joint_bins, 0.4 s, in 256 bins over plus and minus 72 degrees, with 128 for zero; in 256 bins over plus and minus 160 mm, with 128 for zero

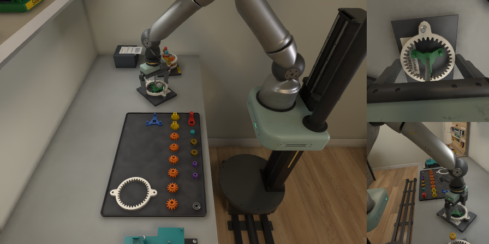R joints 2 36 -11 99 9 46 33, 566 -92 43, 0 0 -100, 76 64 0, 110. Torso joints 513. Base. Camera 441 762 662, 0 -71 -71, -100 0 1

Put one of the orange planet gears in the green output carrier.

127 119 126 124 126 141 130 227 128 128 128 128
